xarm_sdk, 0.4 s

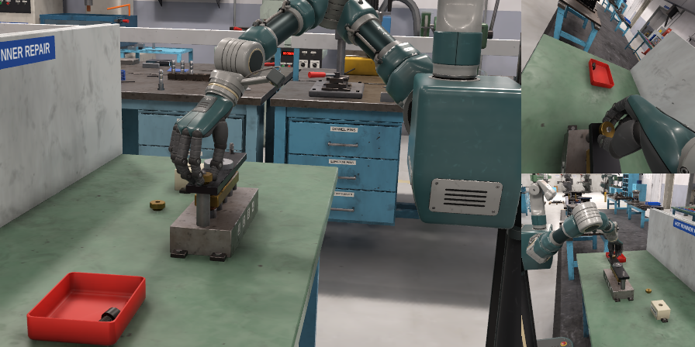R 457 7 141, -2 2 -100, 52 86 1, 22, tips 17 30 124, 21 65 125, 4 67 126, -12 62 121, -28 64 109. Base. Camera 173 1201 450, 15 -96 -24, -99 -16 2
arm.set_servo_cartesian([457.5, 7.4, 140.8, 179.6, -1.4, 149.0])
arm.set_gripper_position(191)
arm.move_thumb(16.6, 29.7, 123.8)
arm.move_index(21.5, 65.3, 125.3)
arm.move_middle(4.1, 67.1, 125.5)
arm.move_ring(-12.2, 61.8, 121.4)
arm.move_little(-27.7, 64.0, 109.1)
base.move(0.0, 0.0, 0.0)

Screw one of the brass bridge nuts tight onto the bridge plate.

arm.set_servo_cartesian([459.7, 8.2, 142.5, 180.0, -1.1, 117.4])
arm.set_gripper_position(58)
arm.move_thumb(17.5, 55.8, 113.6)
arm.move_index(20.3, 49.8, 120.2)
arm.move_middle(4.5, 57.5, 122.2)
arm.move_ring(-12.2, 61.7, 121.4)
arm.move_little(-27.7, 63.9, 109.1)
base.move(0.1, -0.1, 0.0)
